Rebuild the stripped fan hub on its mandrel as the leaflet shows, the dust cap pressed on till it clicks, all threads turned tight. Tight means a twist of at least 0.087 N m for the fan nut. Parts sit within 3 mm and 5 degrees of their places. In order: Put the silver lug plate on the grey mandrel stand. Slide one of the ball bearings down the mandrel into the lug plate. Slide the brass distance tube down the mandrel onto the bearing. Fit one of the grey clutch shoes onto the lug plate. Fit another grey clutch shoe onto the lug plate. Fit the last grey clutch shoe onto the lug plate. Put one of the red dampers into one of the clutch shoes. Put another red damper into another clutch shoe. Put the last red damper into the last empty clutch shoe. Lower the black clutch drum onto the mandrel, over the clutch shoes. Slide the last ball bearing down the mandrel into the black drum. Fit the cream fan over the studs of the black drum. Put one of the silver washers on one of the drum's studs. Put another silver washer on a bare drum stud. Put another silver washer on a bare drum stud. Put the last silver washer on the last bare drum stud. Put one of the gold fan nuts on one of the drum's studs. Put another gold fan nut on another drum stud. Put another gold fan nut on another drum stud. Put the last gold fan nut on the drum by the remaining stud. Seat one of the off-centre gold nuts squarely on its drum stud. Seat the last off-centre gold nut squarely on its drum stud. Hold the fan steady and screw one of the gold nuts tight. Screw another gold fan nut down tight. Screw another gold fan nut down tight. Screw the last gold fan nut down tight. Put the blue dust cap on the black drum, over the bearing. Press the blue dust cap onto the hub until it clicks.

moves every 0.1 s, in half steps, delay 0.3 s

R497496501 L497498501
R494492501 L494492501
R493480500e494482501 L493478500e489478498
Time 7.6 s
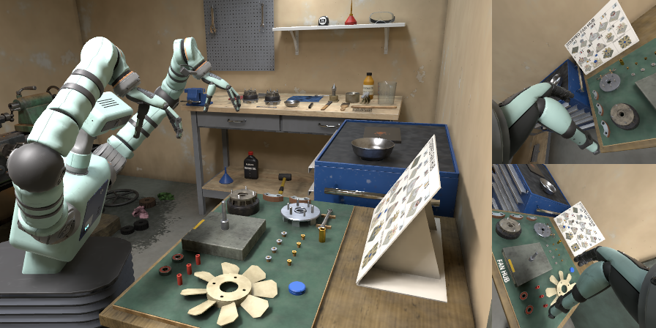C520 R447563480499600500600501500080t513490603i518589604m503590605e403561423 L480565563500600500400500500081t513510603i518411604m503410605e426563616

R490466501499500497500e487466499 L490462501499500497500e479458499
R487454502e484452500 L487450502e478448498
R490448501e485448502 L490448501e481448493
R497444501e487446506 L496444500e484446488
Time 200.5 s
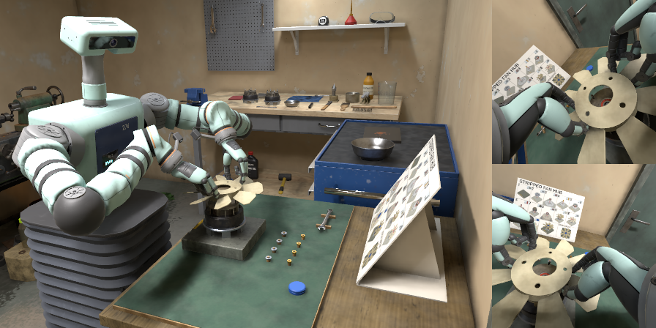C520 R474607493532587538576500435016t510521604i512562605m505538555e419584423 L490607513491599489423500564019t513482605i512439605m505464563e492589601

R499498506t503500500m500500503 L497500498500504504500
R499498506501502503500
R499502506t503499501i501499500m500500502 L496502500499502502500
R498508503m500500502 L494508499
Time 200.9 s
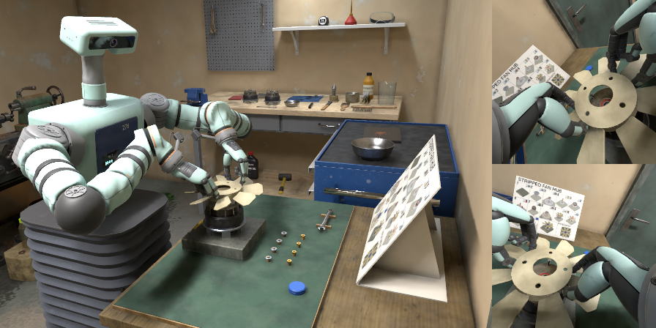C520 R474608493532587538575501434017t510520604i512562605m505537558e420583423 L490608513490599489424499565018t513482604i512439605m505464563e492589601

R498510503i501498500 L495510497
R500510504t503500500i501497500 L495510497e496520495
R500516504t503501500 L494516499i502504500
R500526504 L494524499
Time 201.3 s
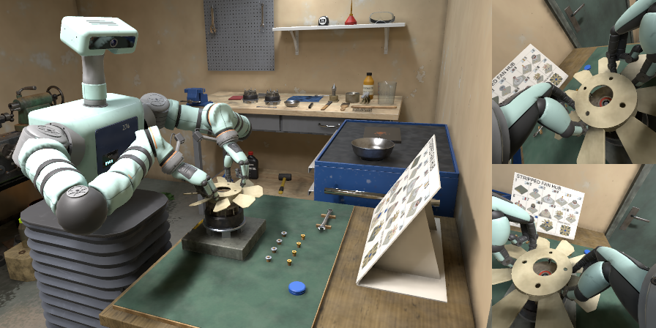C520 R473609494531587537575502434018t510519604i512563605m505536560e420584423 L490609513489599489425498566018t513482604i513439605m505464563e492590602

R500526504i501498500 L494524499
R500520504m500500501 L494518499500502500500i501504499
R500514504 L494514499
R500510504 L494510499
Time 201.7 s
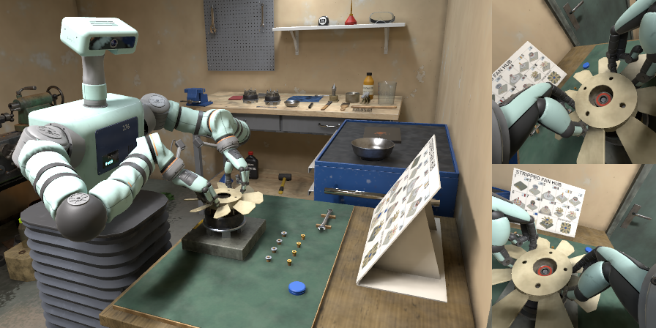C520 R473614494531587537575502434018t510519604i512562605m505536560e419587424 L490614513489599490425498566018t513482604i513439606m505464563e491595602

R500506504 L494506499
R500502504 L495502497t503496500
hold
L494500499
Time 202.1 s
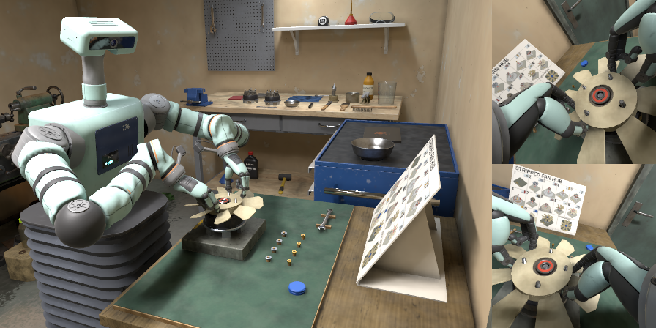C520 R473618494531587537575502434017t510519604i512562605m505536561e418591424 L490617513489599490425498566018t513482604i513439605m505464563e490597603

hold
Lt503496499
Lt503497499i501503500
R496500500t503500500i501498500 L499500502t503499499i501501500
R490498494t503499500i501499500m500500501 L505498510
R489486491t502497500i501500500 L505484510i501500500
R493468496m500500501 L501466506t500501500i500498500
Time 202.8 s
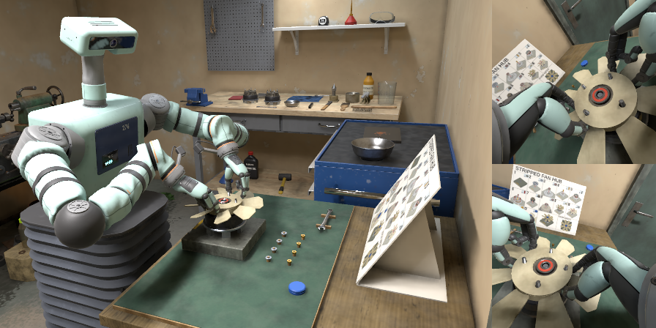C520 R473618494531587537575502434017t510519604i512563605m505536561e418591424 L490618513489599490425499566018t513482604i513439605m505464563e489598603

R496456500 L499456502t498503501i499498500
R497452501 L499452502t497503501i499498500
R499464502t500499500 L499464502
R497482501 L497482501
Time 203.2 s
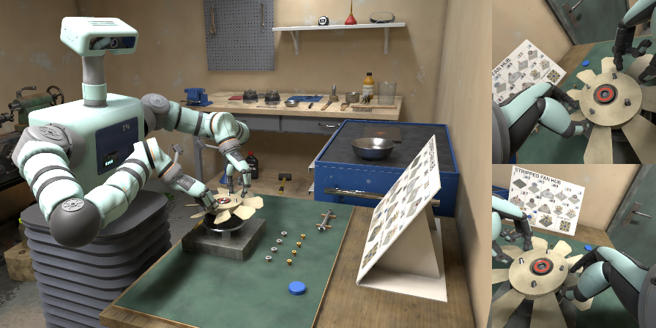C520 R472615492531587538575502434019t513517604i513562605m505536562e417589422 L491615514489599490425498566017t515481604i514439605m505464563e490595604

R497492501 L497492501
hold
hold
hold
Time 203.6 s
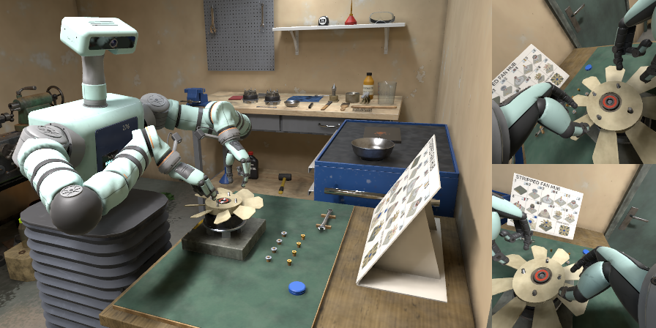C520 R472608492531587538575502434020t513516604i513562606m505536562e418583422 L491608514489599490425498566021t513484605i513438605m505464563e492590604

hold
L498498499
R498498499 L497498498
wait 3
R496496502 Lt500501500i500498501
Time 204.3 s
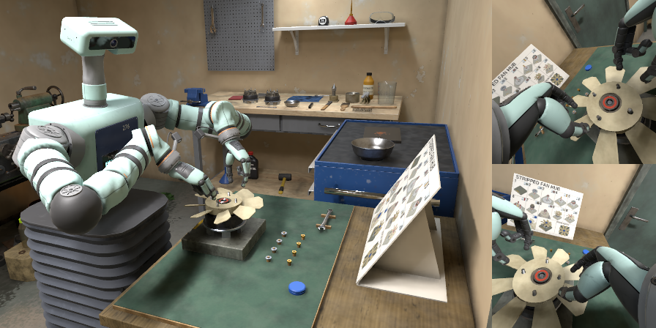C520 R472608492531587538575502434021t513516604i513562606m505536562e418582422 L491608514489599490425498566021t513484605i513438605m505464563e492590603

Lt500507501i499491501
Lt500516501i500482501
Lt500522499i500480499
Lt500520497i500483497
hold
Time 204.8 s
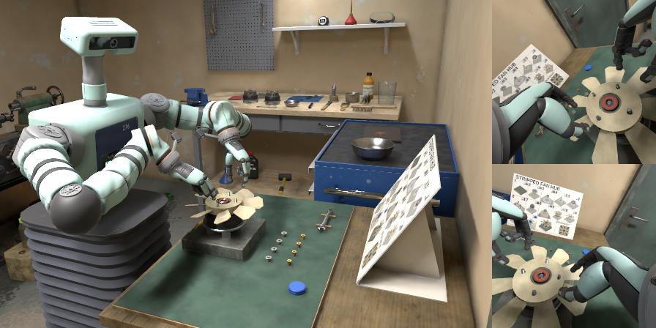C520 R472608492531587538575502434021t513516604i513562606m505536562e418582422 L491608514489599490425498566024t513486605i513435606m505464563e492590603

hold
Li500497499
Lt500501500
hold
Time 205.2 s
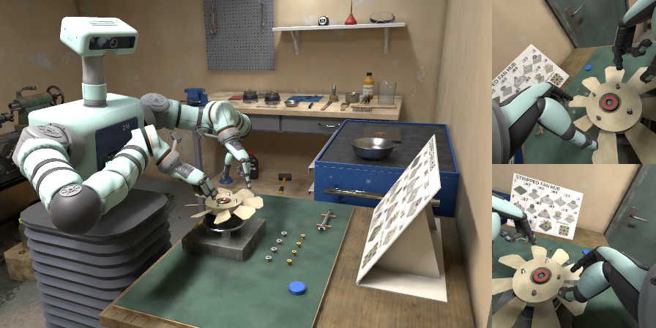C520 R472608492531587538575502434021t513516604i513562606m505536562e418582422 L491608514489599490425498566057t512508604i513414605m505464563e492590603

hold
L506488499501506498500t500496501i500501500
L517482496501516498500t500490499i500507501e499506494
L526496492502524497500t500486495i500511496e494522494
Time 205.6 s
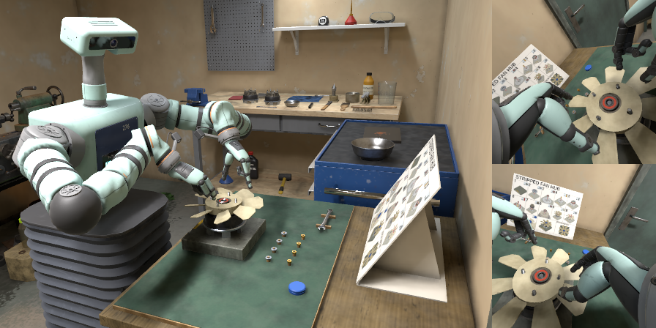C520 R472608492531587538575502434021t513516604i513562606m505536562e418582422 L491608514489599490425498566061t512511603i512411604m505464563e492590603

L532514489503530495500t500486489i500511491
L535520489500532496500t500489488i500508489
L537522490500534496500t501489492i501508489
L537520490501534494500t501489496i501510494
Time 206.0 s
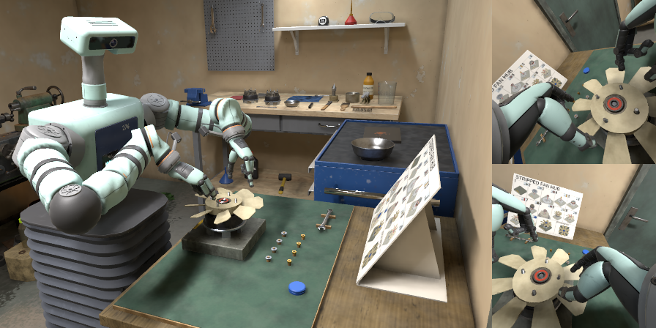C520 R472608492531587538575502434021t513516604i513562606m505536562e418582422 L495606513489599492433498574047t512501603i512419606m505464563e492591602

L535520489501534494500t501490498i501510496
L532520489501534494500t501496499i501509499
L534522490501532494500
L535522489500532493500
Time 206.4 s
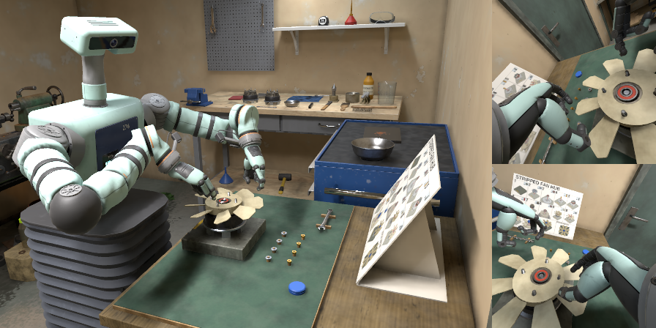C520 R472608492531587538575502434021t513516604i513562606m505536562e418582422 L503612510490599496454499589026t513487592i513433593m505464563e490597600

L535524489500534493500
L534530490500534493500t500498500i500501500
L534536490500532493500
L534552490500532493500t499498499i500504499m500500499
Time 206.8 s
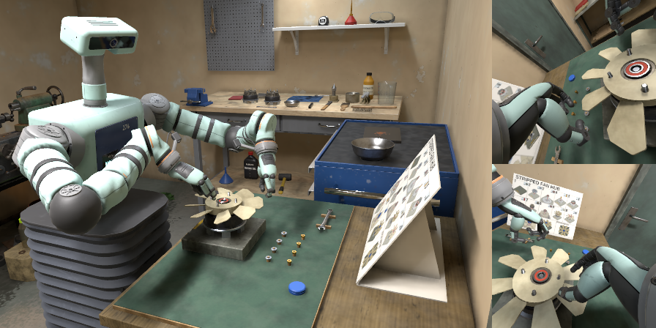C520 R472608492531587538575502434021t513516604i513562606m505536562e418582422 L512617508494600499479499598018t514482591i514441592m505464563e489599596

L530568493499528494500t500499500i500501500m500500499
L518564494499518494500t500498499i500502499
L506550499500508496500t501499500i500498500m500500501
L499528502t500499500m500500501
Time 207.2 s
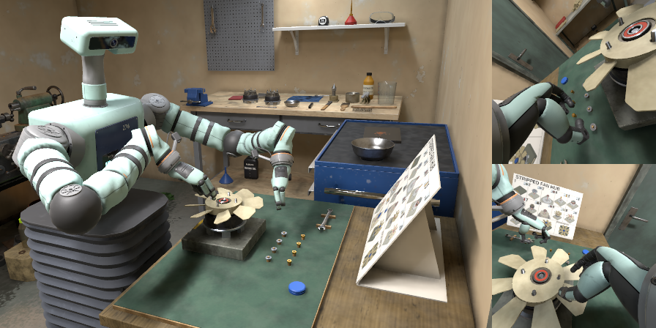C520 R472608492531587538575502434021t513516604i513562606m505536562e418582422 L520627505498600500505500600015t514480590i514443592m505464563e488602589

L499508502
L499500502
hold
hold
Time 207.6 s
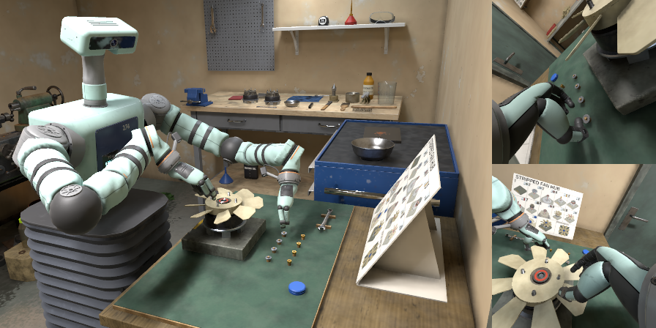C520 R472608492531587538575502434021t513516604i513562606m505536562e418582422 L523639505500600500513500599013t514479590i514443591m505464562e486606585

hold
L497516501
L497534501
L497530501
L499518502
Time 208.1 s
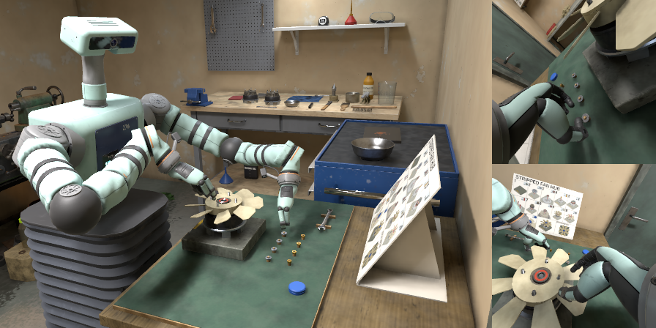C520 R472608492531587538575502434021t513516604i513562606m505536562e418582422 L523639505500600500513500599013t514479590i514442591m505464563e486606585

L499508502
L497502501
hold
hold
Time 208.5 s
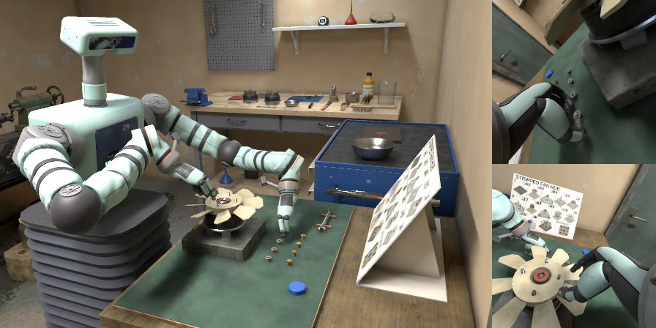C520 R472608492531587538575502434021t513516604i513562606m505536562e418582422 L523646504500600500513500599013t514479590i514442591m505464563e484609585

Lt500498500i500502500
Lt500495500i500505500
hold
Li500505500
Li501505500
Lt500504500
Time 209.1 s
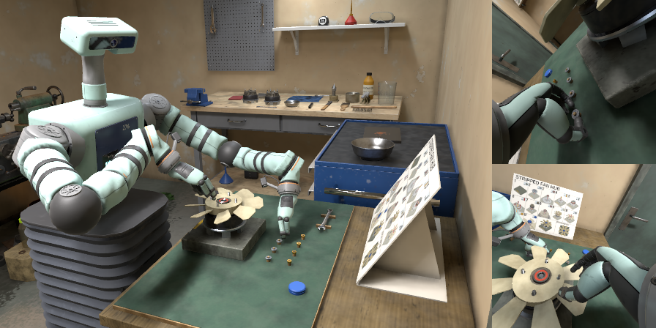C520 R472608492531587538575502434021t513516604i513562606m505536562e418582422 L523646504500600500513500599011t514477590i514444591m505464563e484609584

Lt500504500i500505500
Lt501500499i500501499
Lt501495499i501502499m500500498
Lm500500497
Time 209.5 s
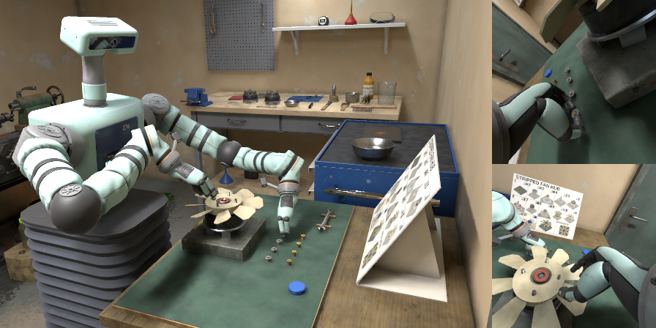C520 R472608492531587538575502434021t513516604i513562606m505536562e418582422 L523646504500600500513500599006t514475590i515449592m505464563e484609584

Li500503499
Lm500500497
Lt500497499i500504498m500500497
L499498502
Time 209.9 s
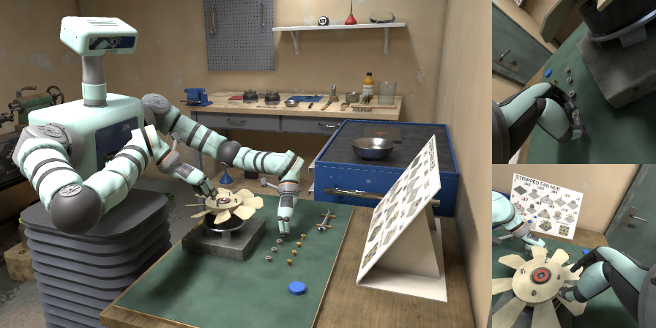C520 R472608492531587538575502434021t513516604i513562606m505536562e418582422 L523646504500600500513500599005t515475590i516450591m505464561e484609584

Lm500500497
hold
hold
Li500503499m500499498
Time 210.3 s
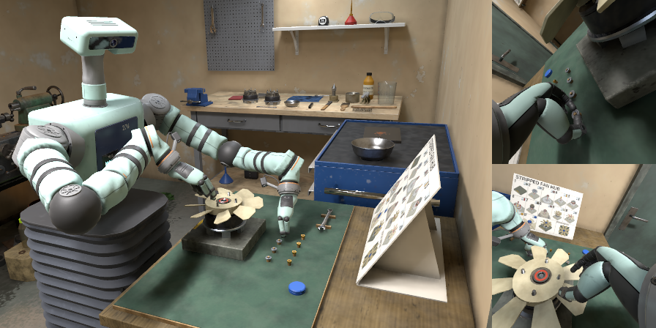C520 R472608492531587538575502434021t513516604i513562606m505536562e418582422 L523646504500600500513500599005t515474590i515451591m505464558e484609584

hold
L499492502
L499486502
L497476501
L497464501
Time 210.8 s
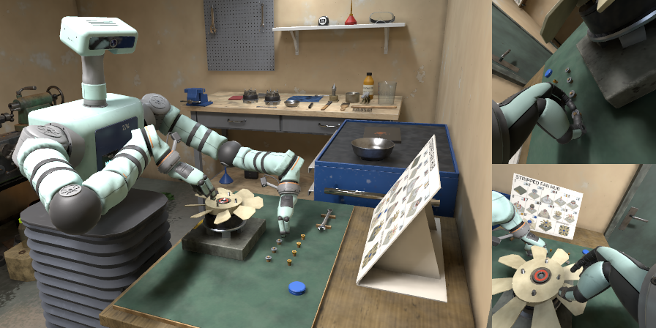C520 R472608492531587538575502434021t513516604i513562606m505536562e418582422 L523646504500600500513500599005t515474590i515451591m505463554e484609584

L497450501
L494440501
L493434500499498502500e510478499
L487434499499494502500e509480501
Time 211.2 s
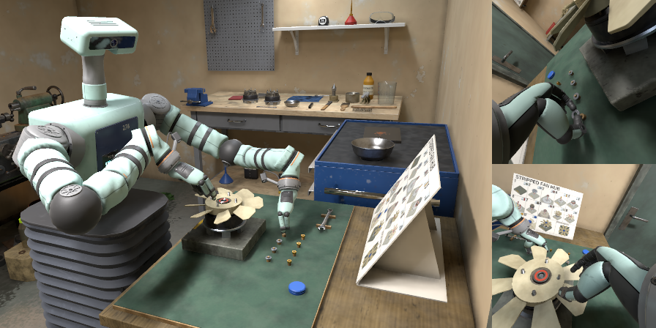C520 R472608492531587538575502434021t513516604i513562606m505536562e418582422 L523642504500600500513500599005t515474590i515451591m505463554e485607585

L478436498500490500500
L472440497500488500500
L463446496500484500500
L456452494500480500500
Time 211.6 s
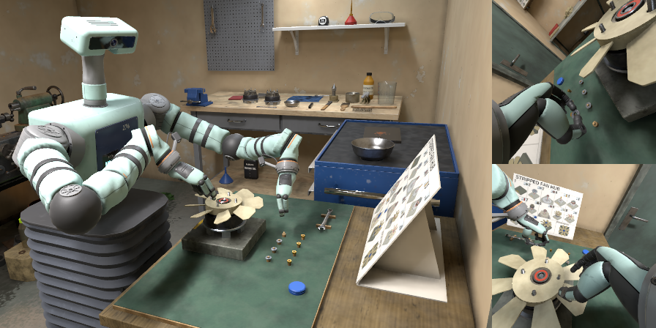C520 R472608492531587538575502434021t513516604i513562606m505536562e418582422 L522628504500600500511500599005t515474590i515451591m505463554e488602586

L453458492499480502500
L452464494501480503500
L452470494501478503500
L452472494500478500500
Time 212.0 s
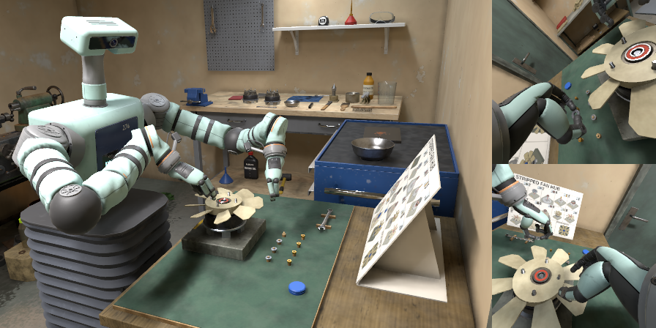C520 R472608492531587538575502434021t513516604i513562606m505536562e418582422 L514617503501600500498500600005t515474590i515451591m505463554e490598589

L452474494500478500500
L450478493499478502500e504490490
L450486493499478502500e502496489
L453500492500480500500
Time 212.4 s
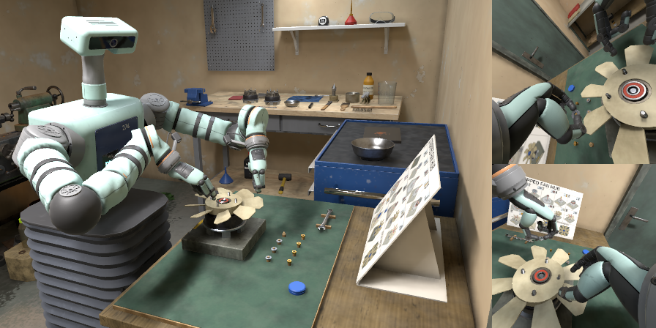C520 R472608492531587538575502434021t513516604i513562606m505536562e418582422 L504610501500600500481500598005t515474590i515451591m505463554e491595591

L467520496500486500500
L479534499
R499498502 L490526501502498501500
L497508501
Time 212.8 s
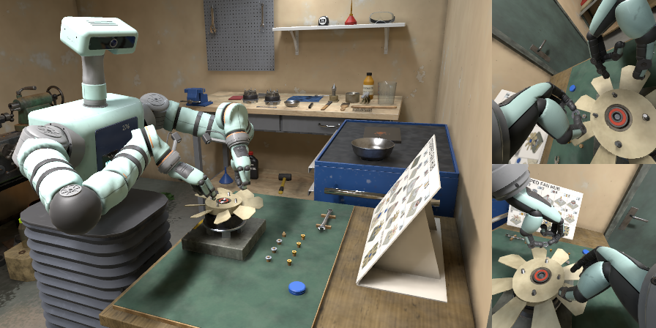C520 R472608492531587538575502434021t513516604i513562606m505536562e418582422 L493608500500600500465500594005t515474590i515451591m505463554e492593589

hold
hold
L497502501
L497508501498498499500
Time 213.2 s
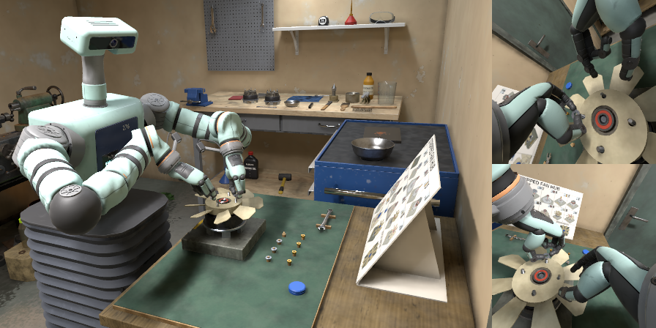C520 R472608492531587538575502434021t513516604i513562606m505536562e418582422 L491613499500600500462500593005t515474590i515451591m505463554e491596589

L497508501
L496506502
L499506502
L499506502
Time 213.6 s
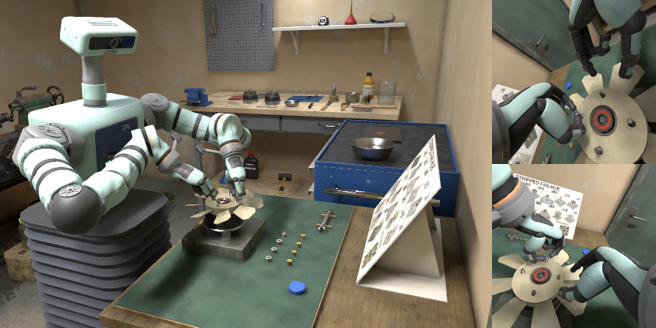C520 R472608492531587538575502434021t513516604i513562606m505536562e418582422 L491615499500600500461500592005t515474590i515451591m505463554e490597589

L499506502
L499506502
hold
hold
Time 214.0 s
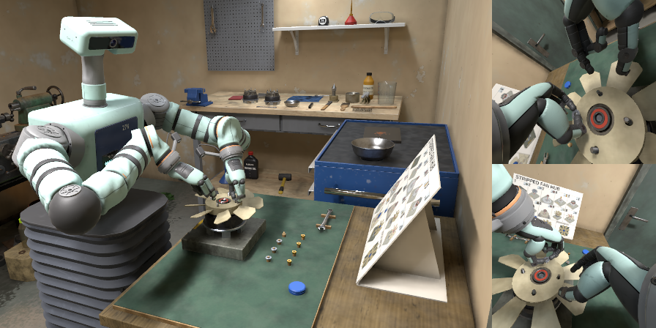C520 R472608492531587538575502434021t513516604i513562606m505536562e418582422 L491617499500600500461500592005t515474590i515451591m505463554e490598590

hold
Lt500498499i500501500
Lt501500500i500501500
Lt500501500i500499500
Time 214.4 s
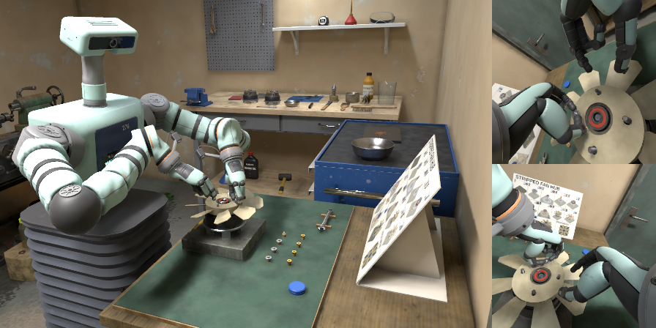C520 R472608492531587538575502434021t513516604i513562606m505536562e418582422 L491618499500600500461500592005t515474590i515451591m505463554e490599590

Lt500502500i500498500
Lt499503500i499497499
L497498501t499506501i499493500m500501502
Lt499503500i499493500m500500505
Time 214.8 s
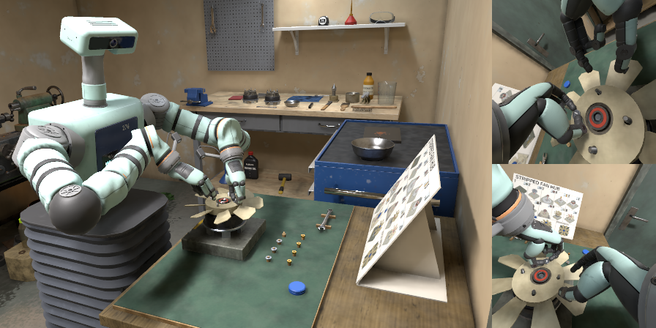C520 R472608492531587538575502434021t513516604i513562606m505536562e418582422 L491618499500600500461500592006t515475591i515451591m505463554e490599590

Lm500500505
Lm500500505
Lm500500504
L499488502
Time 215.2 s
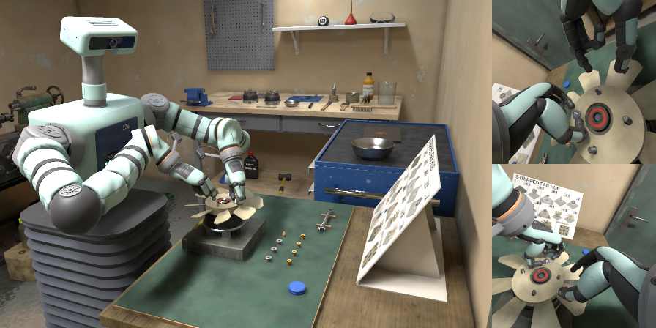C520 R472608492531587538575502434021t513516604i513562606m505536562e418582422 L491618499500600500461500592014t514480591i514444591m505463557e490599590

L499472502
L497462501m500500501
L497456501
L499462502
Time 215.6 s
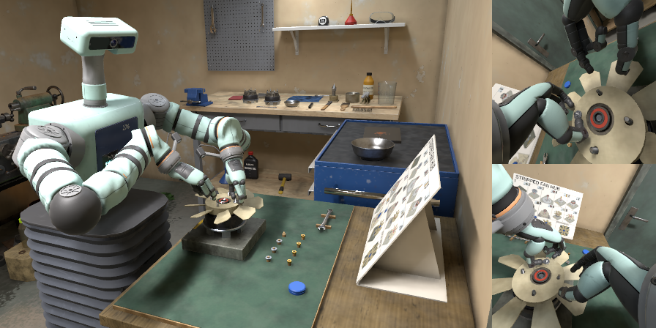C520 R472608492531587538575502434021t513516604i513562606m505536562e418582422 L491616499500600500461500592014t514479591i514442591m505463562e490599590

L499478502
L499490502
hold
hold
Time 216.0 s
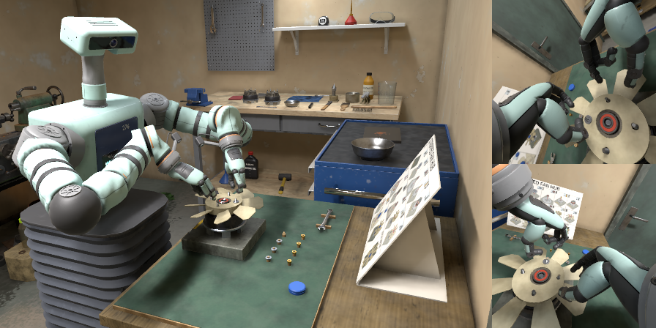C520 R472608492531587538575502434021t513516604i513562606m505536562e418582422 L491609499500600500461500592014t514479591i514442591m505463562e492593589

hold
Rt500497501i500504501
Rt500489501i499513501
Rt500480501i500520500
Rt500478499i500521498
Rt501484497i501514497
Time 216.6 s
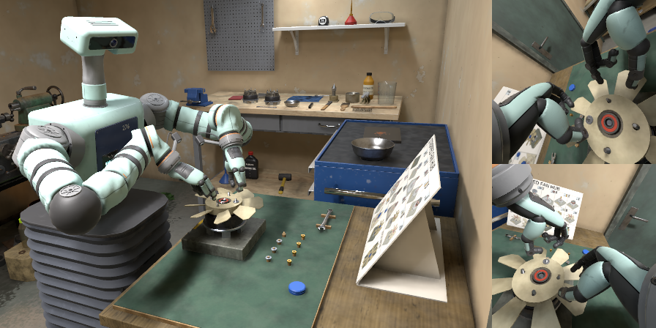C520 R472608492531587538575502434023t512514605i513565606m505536562e418582422 L491608499500600500461500592014t514479591i514442591m505463562e492592589

Rt500491498
hold
Ri500503499
hold
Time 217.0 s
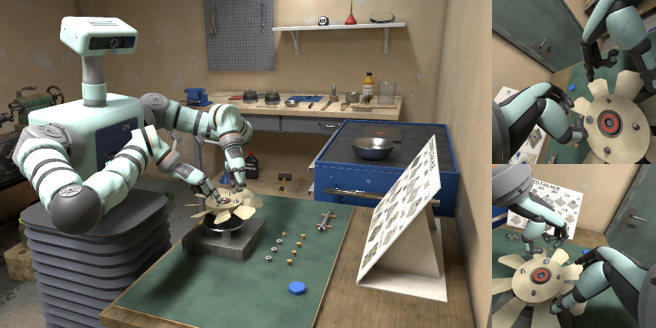C520 R472608492531587538575502434056t513492604i513586605m505536562e418582422 L491608499500600500461500592014t514479591i514442591m505463562e492592589

hold
hold
R507498497497492501500t500504501i499499500 L500490526500498500500
R516498493493482503500t500510500i499493501 L507482554500494500500e501498545
R521498492492472505500t500513495i500488494 L511478577500490500500
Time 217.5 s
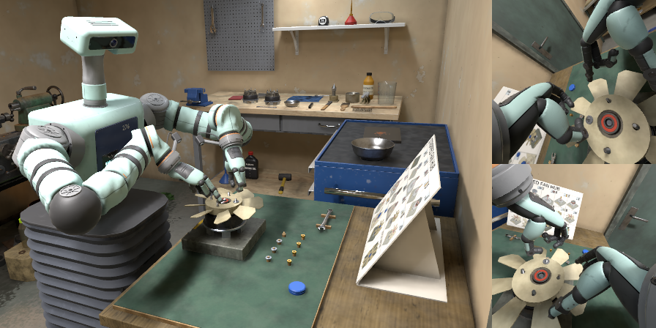C520 R472608492531587538575502434060t512489603i513588604m505536562e418582422 L491608499500600500461500592014t514479591i514442591m505463562e492592589

R527500491492466505500t500514489i500489491 L514474593500490500500
R528500489491466504500t500511487i500493488 L514472600502490501500
R528500489491466504500t501511491i501493490 L515472601502488501500e483476593
R528500489491466504500t501511495i501490494 L515472601502488501500e476478593
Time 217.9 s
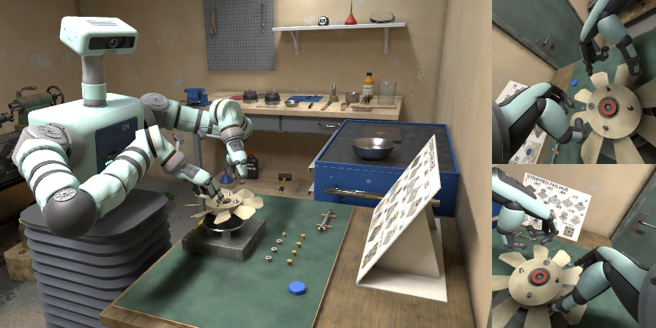C520 R475608490524589538583502444047t513499603i512580606m505536562e415584420 L492605509500600499458501591014t514479591i514442591m505463562e492591598

R529500487489466503500t501510498i501490497 L514476595502488501500e470478592
R527502486487464502500t500505499 L511496575502492501500
R526500488488464500500t500502500i501495500e505512508 L507516546502496501500
R527500486490466501500i501496500 L503516523
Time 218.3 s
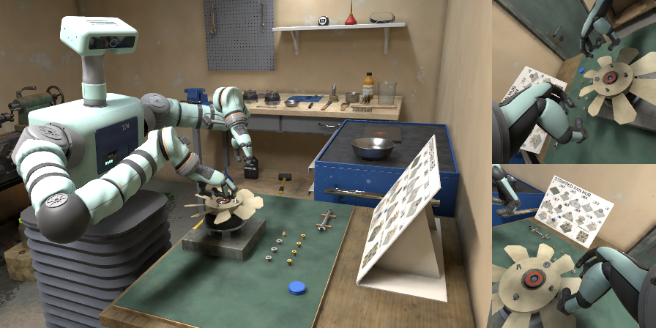C520 R481609488511593536595502468026t513513591i513567593m505536562e413586419 L496600531500600499450501587014t514479591i514442591m505463562e488586620

R526502488490466501500i500497500 L499508506
R526502488489466498500t501502500
R526500488488466497500t500501499i500497499
R526500488489466495500t500501500i500500499
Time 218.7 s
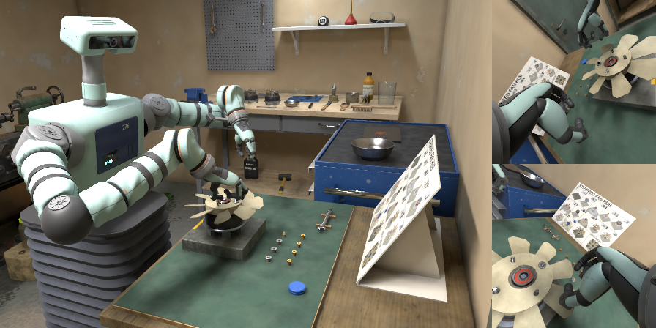C520 R488610485500595530600502494017t514518590i514559592m505536562e414587420 L498601543500600499447501585014t514479591i514442591m505463562e483586631

R526500488489464495500t500501500i500498500
R527502491489464495500i500501500
R526504488490466496500
R526508488491466495500i500501500
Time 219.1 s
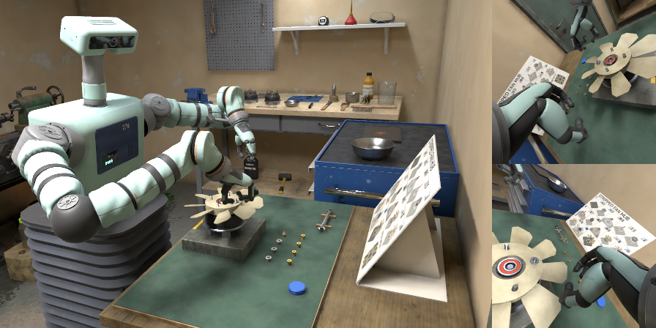C520 R494611482495598521598501521014t514520590i514557591m505536562e417587423 L498602543500600500447500585014t514479591i514442591m505463562e483586631

R526510488490466494500
R523512489490466494500
R523518489491466492500
R523528489492466490500
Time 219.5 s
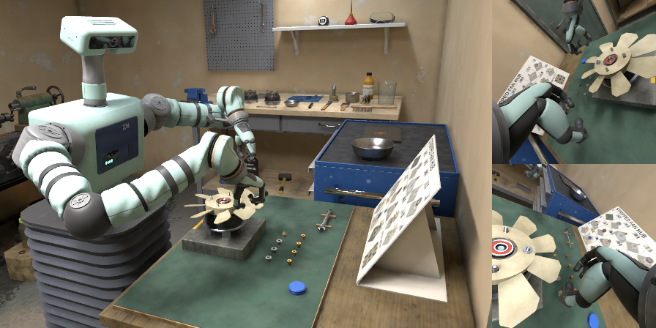C520 R501613479493599512588501547013t514521590i514557591m505536562e422588426 L498602543500600500447500585014t514479591i514442591m505463562e483586631

R523540489492466490500
R521564489493472493500
R514584492494480494500
R505578496498490496500
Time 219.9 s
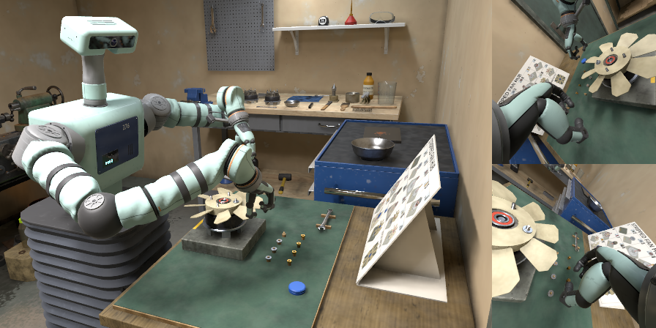C520 R507618476496600504573500568013t514521590i514557591m505536562e426591431 L498602543500600500447500585014t514479591i514442591m505463562e483586631

R498560499
R497532501
R497510501
hold
